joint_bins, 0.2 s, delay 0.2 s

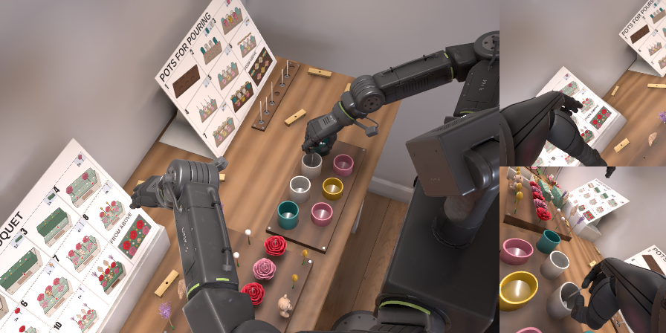R joints 67 100 -84 135 87 -31 -8, 378 -291 894, 11 9 -99, 76 63 14, 5, tips 14 26 90, 15 51 90, 5 36 63, -8 34 55, -18 33 50. L joints 139 35 -120 101 100 -61 52, 540 119 1133, 0 0 -100, -99 17 0, 81, tips 13 10 103, 18 -89 104, 3 -90 105, -11 -90 102, -24 -88 86. Torso joints 658. Base. Camera 148 532 1993, 27 -53 -81, -91 -41 -4

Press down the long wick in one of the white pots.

127 127 127 127 127 130 128 21 128 128 128 127 128 128 128 128 128 128 128 128 128 128 128 128 128 128 128 128 128 128 255 128 128 128 128 128 128 128 128 128 128 128 128 128 128 128 128 128 128 128
